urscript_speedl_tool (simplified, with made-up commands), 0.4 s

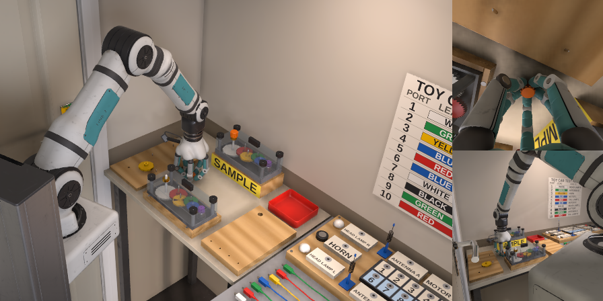R -37 1114 1432, 0 100 0, 97 0 25, 17, tips 0 -16 146, 16 -5 146, 10 14 146, -11 13 146, -15 -5 146. Base. Camera 1928, 4 58 82, 100 -7 0

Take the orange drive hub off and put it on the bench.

speedl(in_tool([0.000, 0.000, 0.000, 0.00, 0.00, 0.00]), a=5)
rq_move(227)
set_thumb([0.000, -0.053, 0.033])
set_index([0.072, -0.015, 0.050])
set_middle([0.045, 0.058, 0.050])
set_ring([-0.043, 0.056, 0.045])
set_little([-0.065, -0.020, 0.045])
set_base([0.000, 0.000, 0.000])
